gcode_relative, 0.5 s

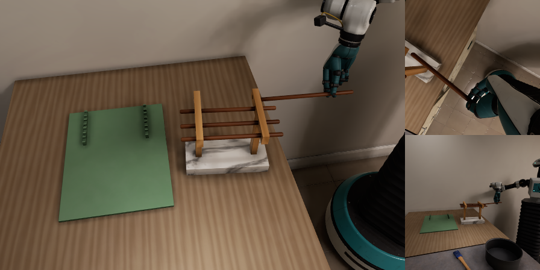R 437 -361 199, 62 52 -59, -35 -49 -80, 6, tips 17 41 124, 21 63 127, 3 60 126, -10 40 66, -21 39 59. Base. Camera 1253 -98 924, -46 -44 -77, -70 71 1

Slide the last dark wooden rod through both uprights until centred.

G91 G1 X-0.3 Y0.5 Z0.8 A-2.6 B-2.5 C1.2 S0.0
